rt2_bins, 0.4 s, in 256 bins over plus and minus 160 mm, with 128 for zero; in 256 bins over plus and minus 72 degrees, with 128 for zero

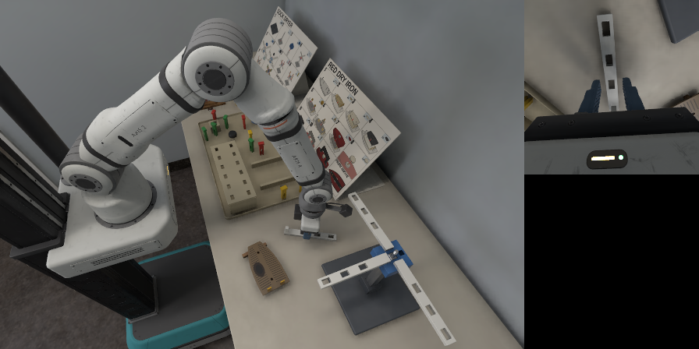R 531 -175 37, -1 1 -100, -45 -89 0, 33. Base. Camera 305 -519 811, 16 60 -78, 95 -31 -4

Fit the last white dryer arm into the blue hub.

0 128 129 113 128 128 128 178 128 128 128
